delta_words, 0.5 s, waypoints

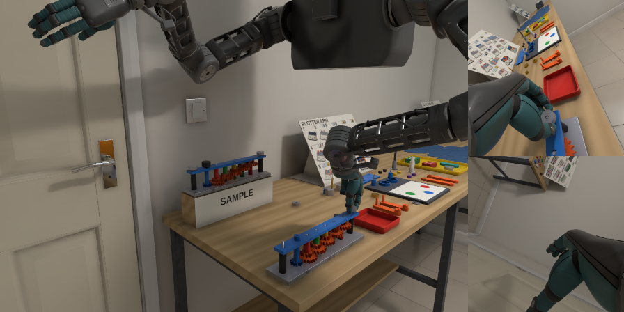R -322 -84 662, -87 44 22, -16 15 -97, 96, tips 15 -12 123, 21 106 124, 4 106 125, -13 107 122. L 324 358 859, -1 100 0, -55 0 -83, 20, tips 16 -29 124, 24 -65 125, 6 -65 125, -10 -40 62. Base. Camera 451, 0 23 97, 100 2 0

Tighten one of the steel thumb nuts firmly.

R right 0 tipaway 0 L right 2 up 1 away 2 cw 65 close 15t499487496i499507498m500504499r500499495 B500500500
